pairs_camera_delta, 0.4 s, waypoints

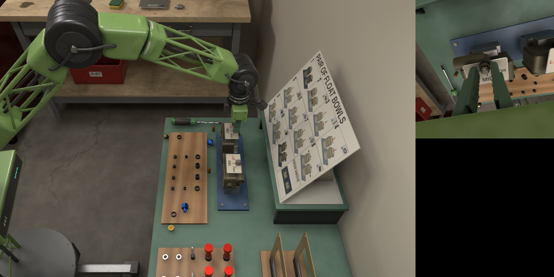R 98 -33 1163, -1 67 75, 5 74 -67, 21. Base. Camera 1866, 1 -67 -75

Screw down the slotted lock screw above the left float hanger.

position x=+0 y=+0 z=+0 rotation rx=+0.0 ry=-0.2 rz=-0.2 grip=-13 | base forward=+0 left=+0 turn_left=+0.0
